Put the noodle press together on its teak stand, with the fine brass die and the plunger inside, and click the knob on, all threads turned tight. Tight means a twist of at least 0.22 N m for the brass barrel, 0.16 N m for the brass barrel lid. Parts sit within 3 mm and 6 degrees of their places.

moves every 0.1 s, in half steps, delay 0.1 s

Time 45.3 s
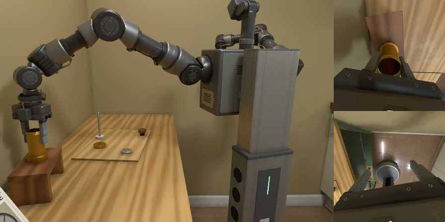C514 R593554671500600500596500529110e640473631 L393574444500600500597500474052e452477466

L497506496498586500500
L497506496500560500500
L497508496500544500500
L498508498500538500500
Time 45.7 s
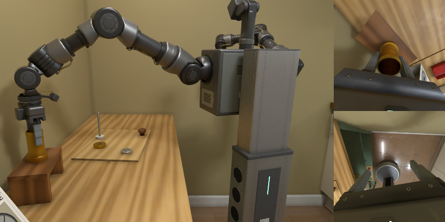C514 R593554671500600500596500529110e640473631 L393575443500600500568500427051e451476470

L500506500500524500500
L498506500500512500500
hold
hold
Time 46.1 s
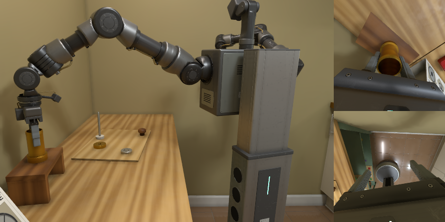C514 R593553671500600500596500529110e640473631 L393575443500600500557500418051e450476471

L498504500500502500510
L498502500500502500514
hold
hold
hold
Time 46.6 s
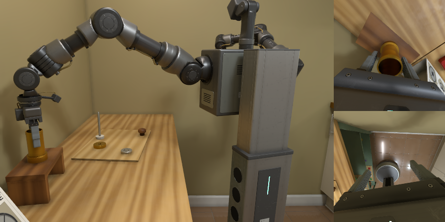C514 R593553671500600500596500529110e640473631 L392575443500600500557500418065e450476471

L502494500
L502476500500492500500
L500454500500484500500
L500432502500482500500
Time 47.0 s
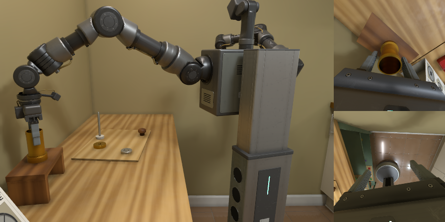C514 R593553670500600500596500529110e640473631 L392572443500600500560500420065e451475471

L502420510500482500500
L508426531500482500500e522448528
L511442559500482500475
L514460583500482500500
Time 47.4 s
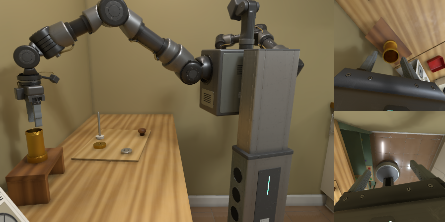C514 R593553670500600500596500529110e640473631 L393557447500600500570500428065e455466474

L517476599500480500500
L518488606500480500500
L518494606502482500500
L521498608502482500500
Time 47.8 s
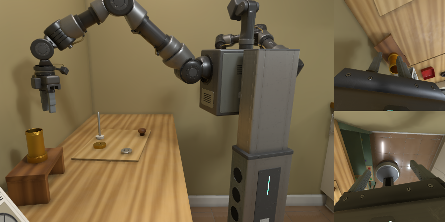C514 R593553671500600500596500529110e640473631 L396553468500600499579500439040e459456483

L521502608502482500500
L519506608500482500500
L518510606500482500500e499488539
L518512606502482500500e497492539
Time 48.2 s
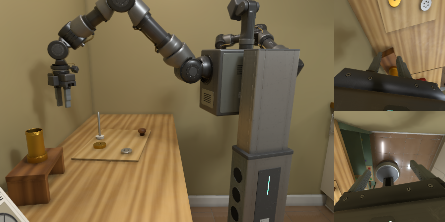C514 R593553670500600500596500529110e640473631 L400553490499600499586500450040e461451490

L518512606502482500500e495496536
L518514606500482500500e492502534
L518516605500482500500e489506537
L520520606502480500500
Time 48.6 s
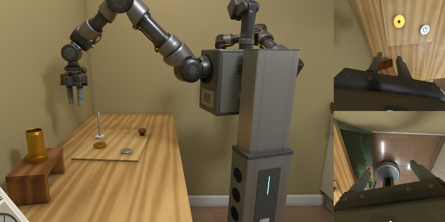C514 R593553670500600500596500529110e640473631 L404556513500600499592500462040e460450498

L518520605502482500500e479518526
L518520605502482500500e475522529
L518522605500482500500
L517524603500482500500
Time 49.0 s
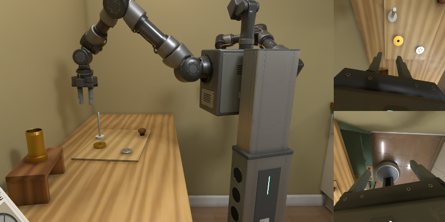C514 R593553670500600500596500529110e640473631 L408560535500600500597500475040e456453505

L519526602502482500500
L518528596502488500500
L514530585
L510532555
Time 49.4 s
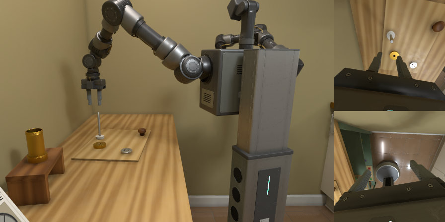C514 R593553671500600500596500529110e640473631 L411566555500600500599500485040e452458517

L505530528
L501520508
hold
hold
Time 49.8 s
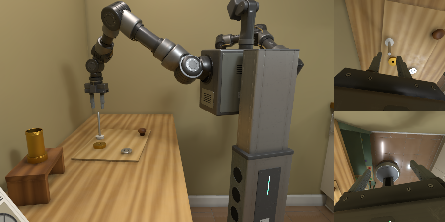C514 R593553671500600500596500529110e640473631 L412572561500600500599500485040e450462523

hold
hold
hold
L500516500500500500486
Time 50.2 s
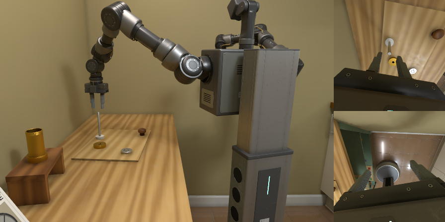C514 R593553671500600500596500529110e640473631 L412571561500600500599500485040e449462523

L500534502e490518514
L500550502
L500554500
L500544500
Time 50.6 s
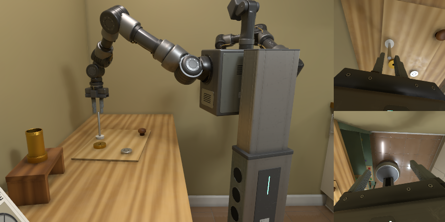C514 R593553671500600500596500529110e640473631 L412579561500600500599500485026e448466525

L500530500
L502514500
hold
hold
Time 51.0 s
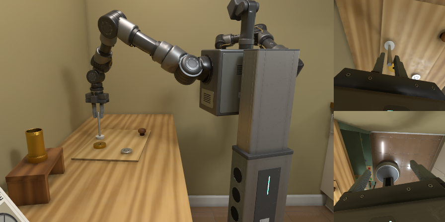C514 R593553671500600500596500529110e640473631 L412585561500600500599500485026e445470526

L500498500500500500474
hold
hold
hold
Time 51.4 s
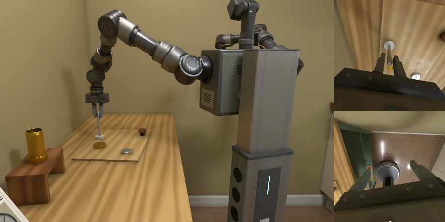C514 R593553671500600500596500529110e640473631 L412584561500600500599500485015e445470526

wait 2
L502496498
L501482494
L499464486500498500500
L495450462500490500500
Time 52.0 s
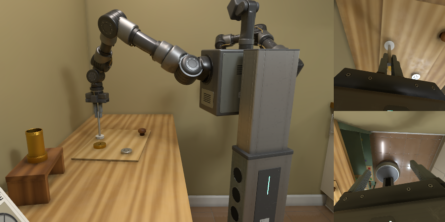C514 R593553671500600500596500529110e640473631 L412583561500600500599500485011e445469525

L490444435500482500500
L486442415500478500500e522460433
L485444409500478500500e526460434
L484444407498478500500
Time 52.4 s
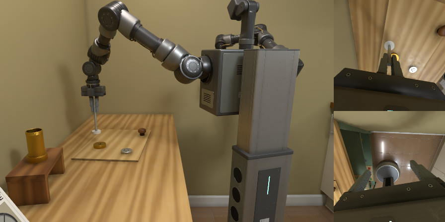C514 R593553671500600500596500529110e640473631 L410572549500600501600500495011e449462514

L484446407498478500500
L484448405500478500500
L484448405500478500500
L484450403498476500500
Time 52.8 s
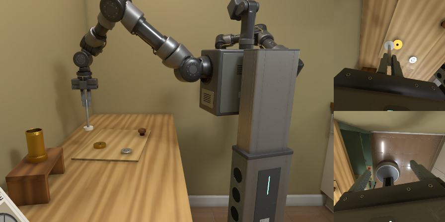C514 R593554671500600500596500529110e640473631 L407561530500600501599500511011e455455500

L484450403498476498500e531478461
L484452405500478500500e528480466
L484452405500478500500
L484452403498478500500
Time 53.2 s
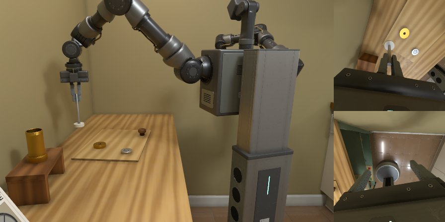C514 R593553671500600500596500529110e640473631 L404551509500600501596500528011e461451490

L483454401498478500500
L484454403500478500500
L484456403500478500500
L483456401498476500500
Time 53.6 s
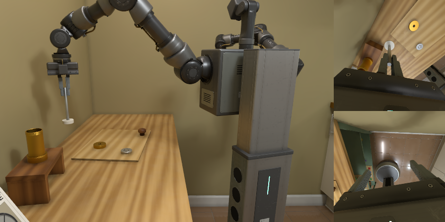C514 R593553670500600500596500529110e640473631 L400541489500600501590500543011e465449484

L483458399498476500500
L483460401498478500500
L483464401500478500500
L483468399500478500500
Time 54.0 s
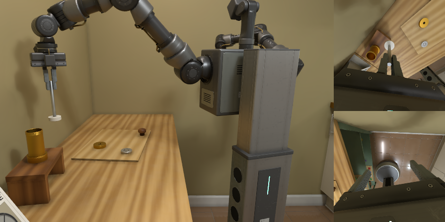C514 R593553671500600500596500529110e640473631 L397532468500600500582500557011e466451480

L483472399498478500500
L486486413498486500500
L489500433
L494518460
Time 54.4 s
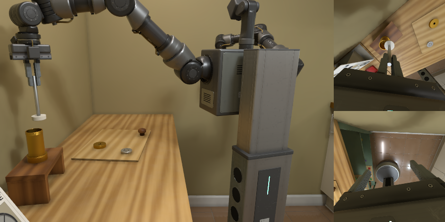C514 R593553670500600500596500529110e640473631 L394527448500600500573500568011e461457477

L497528484
L500522498
hold
hold
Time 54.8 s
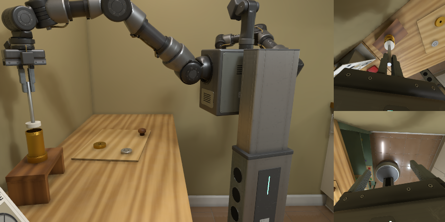C514 R593553670500600500596500529110e640473631 L393531443500600500573500568011e459461474

hold
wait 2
L500506500
L498512500
L498514502
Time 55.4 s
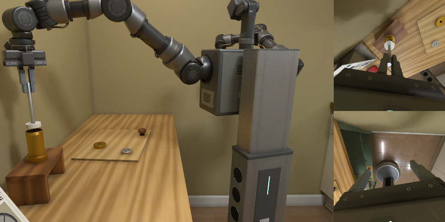C514 R593553671500600500596500529110e640473631 L393532443500600500573500568011e459461474

L500514500
L502514500
L502514500
hold
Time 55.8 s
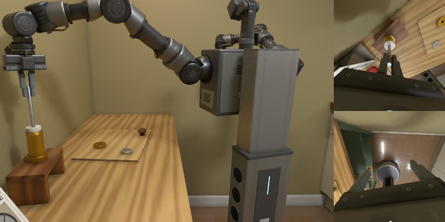C514 R593553671500600500596500529110e640473631 L392535443500600500573500568011e458462473

hold
hold
hold
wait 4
L502516500
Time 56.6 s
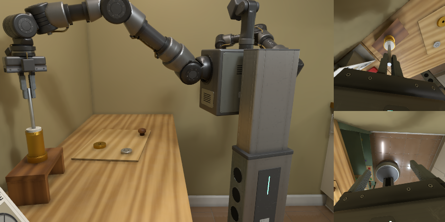C514 R593553670500600500596500529110e640473631 L392536443500600500573500568011e458462473

L502538500
L500562500
L500574500
L500568500
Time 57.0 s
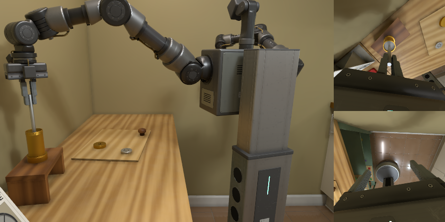C514 R593553671500600500596500529110e640473631 L393543443500600500573500568011e458465470

L500552500
L502534500e495510495
L502520500500500500513
hold
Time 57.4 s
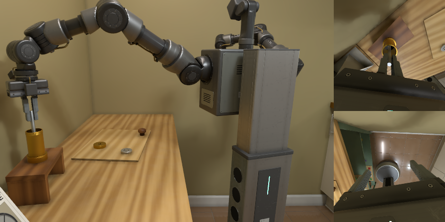C514 R593553670500600500596500529110e640473631 L392555443500600500573500568011e456469467

L500502502
hold
L500496500500500500540
L502474500500496500540
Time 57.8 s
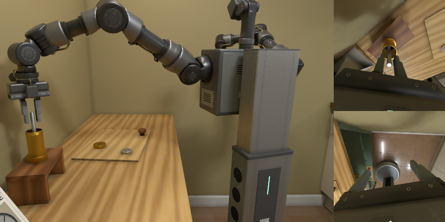C514 R593553671500600500596500529110e640473631 L392557443500600500573500568024e456470467

L503450504500490500540
L507432517500488500532
L513428536500488500500
L520450563500488500500
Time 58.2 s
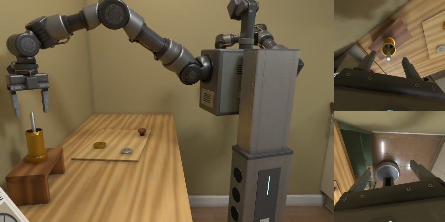C514 R593553670500600500596500529110e640473631 L393548444500600500569500572081e458465469

L529480586500488500500
L533512598500488500500
L533534600500488500500
L533548598502488500500e509498492
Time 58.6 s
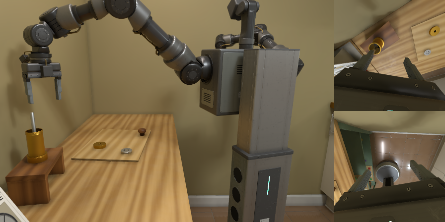C514 R593553671500600500596500529110e640473631 L398543461500600500563501578085e464456472

L530556596502488500500
L530562594502488500500
L530564592500488500500
L531568588500488500500
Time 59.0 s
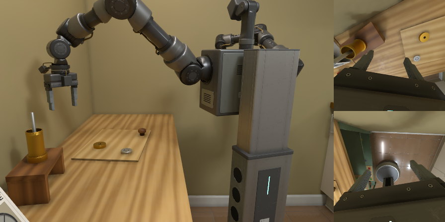C514 R593553671500600500596500529110e640473631 L404554481500600500555500583085e464458470

L529570588502488500500
L529570586502488500500
L528572584502488500500
L528576582500488500500
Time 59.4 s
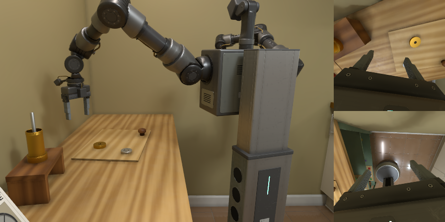C514 R593553670500600500596500529110e640473631 L411568499500600500548500588085e457465471

L526576583500490500500e449552534
L528578582500490500500
L525580579502488500500
L524582575
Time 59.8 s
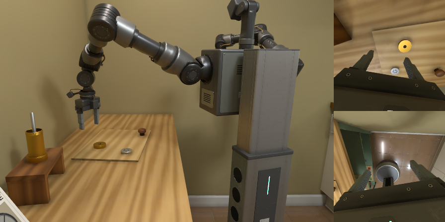C514 R593553671500600500596500529110e640473631 L416584516500600499541501591085e447476477

L523580569
L517568548500500500500
L509550525
L504524509
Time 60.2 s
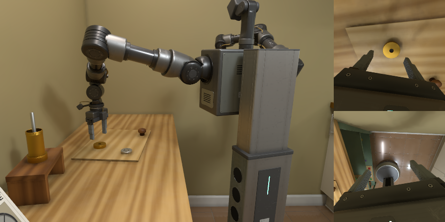C514 R593553671500600500596500529110e640473631 L421601530500600500537500593085e438493484

L502508502
hold
hold
L498520500500500500490
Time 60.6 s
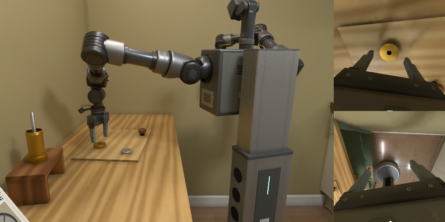C514 R593553670500600500596500529110e640473631 L421604531500600500537500593085e437497485

L498540500
L498544500
L498532500
L500518500
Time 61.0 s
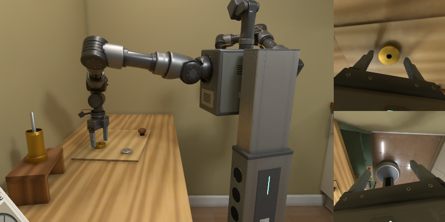C514 R593553671500600500596500529110e640473631 L420610531500600500537500593085e435501486

L502506498
hold
L500498500500500500460
L500500500500500500460
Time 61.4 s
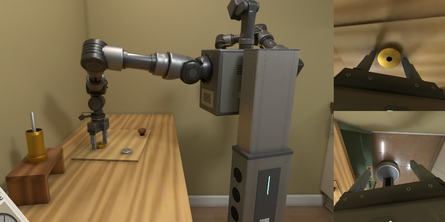C514 R593553671500600500596500529110e640473631 L421613531500600500537500593075e435503486

L500500500500500500460
L500500500500500500490
L500496498500500500490
L499478494500500500490
L495456485500498500500
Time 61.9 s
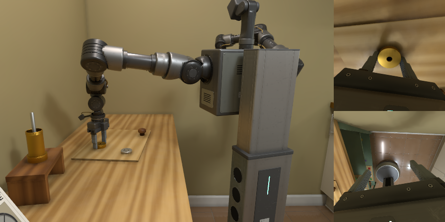C514 R593553671500600500596500529110e640473631 L420612531500600500537500593060e435503486

L489434463500486500500
L483420442500474500500
L478414427500466500500
L477416421500466500500
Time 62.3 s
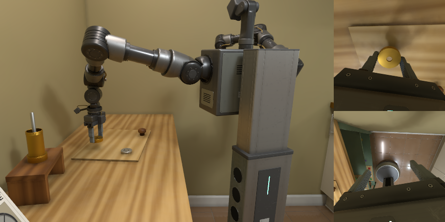C514 R593553671500600500596500529110e640473631 L418600524500600500528500596060e439489482

L474418419500464500500
L474422419500466500500
L474422417500466500500
L474422417500466500500
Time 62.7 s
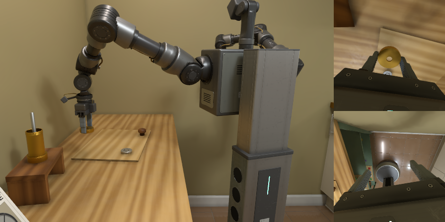C514 R593553671500600500596500529110e640473631 L413583507500600500503500600060e450474474

L474424415498464500500
L473424413498464500500
L472426416500466500500
L471428414500466500500e527494470
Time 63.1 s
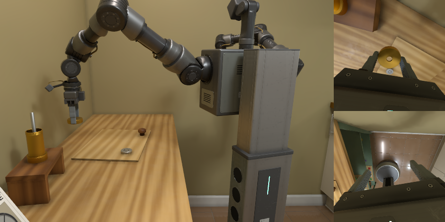C514 R593553670500600500596500529110e640473631 L407568490500600500478500598060e459466467

L471430412500466500500e516512464
L473432411500466500500e508512476
L473434410498466500500
L473438410498466500500
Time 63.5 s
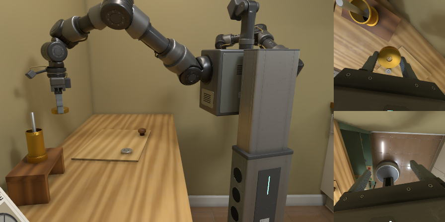C514 R593553670500600500596500529110e640473631 L402553471500600501454499589060e463466461

L470442408498466500500
L470452406500466500500
L473478420498480500500
L477504435498492500500
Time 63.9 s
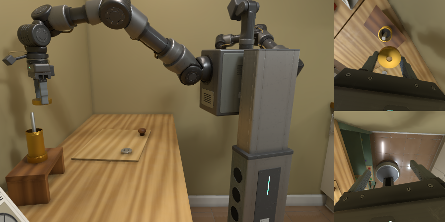C514 R593553671500600500596500529110e640473631 L396541452500600501434499575060e460466466

L487526464
L495536487
L502526500
hold
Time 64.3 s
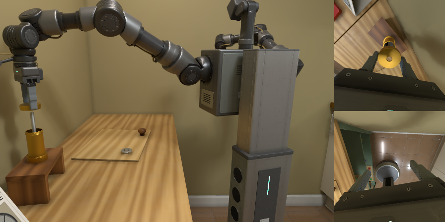C514 R592553670500600500596500529110e640473631 L392545443500600500431500573060e455472467

hold
L500498500
hold
L500506500
